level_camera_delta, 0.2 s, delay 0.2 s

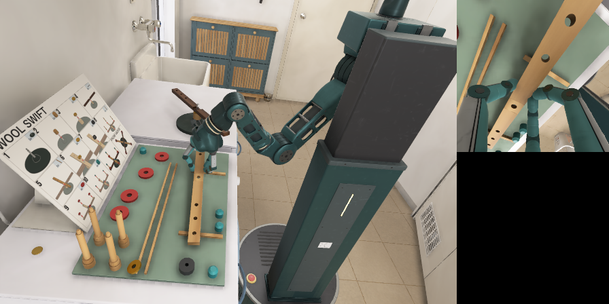R -13 559 669, 0 100 0, 100 0 3, 19, tips 0 -37 152, 7 4 143, -7 4 144. Base. Camera 621, 7 58 81, 99 -12 0

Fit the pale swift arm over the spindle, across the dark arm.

R478447581500524500485t500539482i483490486m517491486 B500500500
